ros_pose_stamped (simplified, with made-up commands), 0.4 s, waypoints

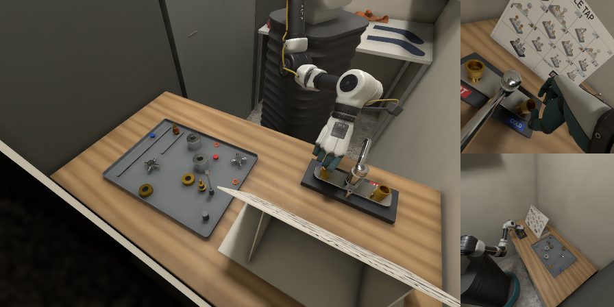R 504 -382 84, 0 0 -100, 56 -83 0, 17, tips 17 24 107, 17 69 108, 7 43 74, -10 40 66, -21 39 60. Base. Camera 710 -798 589, -59 27 -76, 47 88 -4
pose: {position: {x: 0.5039, y: -0.3821, z: 0.0838}, orientation: {x: 0.956, y: 0.292, z: -0.001, w: 0.002}}
gripper: {position: 0.0170}
thumb: {thumb_x: 0.0166, thumb_y: 0.0241, thumb_z: 0.1069}
index: {index_x: 0.0172, index_y: 0.0690, index_z: 0.1078}
middle: {middle_x: 0.0066, middle_y: 0.0431, middle_z: 0.0739}
ring: {ring_x: -0.0097, ring_y: 0.0403, ring_z: 0.0659}
little: {little_x: -0.0211, little_y: 0.0394, little_z: 0.0595}
base: {forward: 0.0000, left: 0.0000, turn_left: 0.000}

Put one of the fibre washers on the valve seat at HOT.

pose: {position: {x: 0.4420, y: -0.5050, z: 0.0713}, orientation: {x: 0.964, y: 0.264, z: 0.001, w: -0.002}}
gripper: {position: 0.0173}
thumb: {thumb_x: 0.0166, thumb_y: 0.0236, thumb_z: 0.1069}
index: {index_x: 0.0168, index_y: 0.0695, index_z: 0.1078}
middle: {middle_x: 0.0066, middle_y: 0.0431, middle_z: 0.0740}
ring: {ring_x: -0.0097, ring_y: 0.0403, ring_z: 0.0661}
little: {little_x: -0.0211, little_y: 0.0393, little_z: 0.0590}
base: {forward: 0.0000, left: -0.0001, turn_left: 0.000}
